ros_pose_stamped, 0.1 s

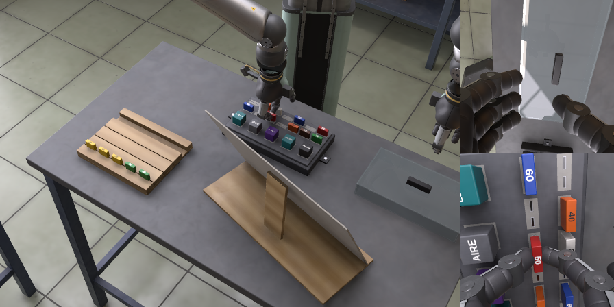R 404 -123 922, -9 3 -100, -88 46 9, 2, tips 0 -11 143, 23 78 145, 0 9 146, -23 77 145. L 587 278 1056, -6 3 -100, 89 -45 -7, 29, tips 0 24 145, 23 -23 147, 0 -23 147, -23 -23 147. Base. Camera 1553 -99 2075, -65 -8 -76, -11 99 -1
right_pose: {position: {x: 0.4035, y: -0.1229, z: 0.9216}, orientation: {x: 0.517, y: -0.855, z: -0.035, w: 0.031}}
right_gripper: {position: 0.0017}
right_thumb: {thumb_x: 0.0000, thumb_y: -0.0107, thumb_z: 0.1431}
right_index: {index_x: 0.0230, index_y: 0.0783, index_z: 0.1454}
right_middle: {middle_x: 0.0000, middle_y: 0.0088, middle_z: 0.1456}
right_ring: {ring_x: -0.0230, ring_y: 0.0774, ring_z: 0.1447}
left_pose: {position: {x: 0.5867, y: 0.2782, z: 1.0558}, orientation: {x: -0.851, y: -0.523, z: 0.018, w: 0.030}}
left_gripper: {position: 0.0295}
left_thumb: {thumb_x: 0.0000, thumb_y: 0.0242, thumb_z: 0.1448}
left_index: {index_x: 0.0230, index_y: -0.0230, index_z: 0.1469}
left_middle: {middle_x: 0.0000, middle_y: -0.0229, middle_z: 0.1469}
left_ring: {ring_x: -0.0230, ring_y: -0.0229, ring_z: 0.1469}
base: {forward: 0.0000, left: 0.0000, turn_left: 0.000}

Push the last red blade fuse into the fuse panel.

right_pose: {position: {x: 0.4030, y: -0.1237, z: 0.9120}, orientation: {x: 0.517, y: -0.855, z: -0.034, w: 0.031}}
right_gripper: {position: 0.0000}
right_thumb: {thumb_x: 0.0000, thumb_y: 0.0141, thumb_z: 0.1289}
right_index: {index_x: 0.0230, index_y: 0.0782, index_z: 0.1455}
right_middle: {middle_x: 0.0000, middle_y: -0.0295, middle_z: 0.1197}
right_ring: {ring_x: -0.0230, ring_y: 0.0775, ring_z: 0.1446}
left_pose: {position: {x: 0.5871, y: 0.2782, z: 1.0554}, orientation: {x: -0.851, y: -0.523, z: 0.018, w: 0.030}}
left_gripper: {position: 0.0298}
left_thumb: {thumb_x: 0.0000, thumb_y: 0.0246, thumb_z: 0.1449}
left_index: {index_x: 0.0230, index_y: -0.0233, index_z: 0.1470}
left_middle: {middle_x: 0.0000, middle_y: -0.0233, middle_z: 0.1470}
left_ring: {ring_x: -0.0230, ring_y: -0.0233, ring_z: 0.1470}
base: {forward: 0.0000, left: 0.0001, turn_left: 0.000}
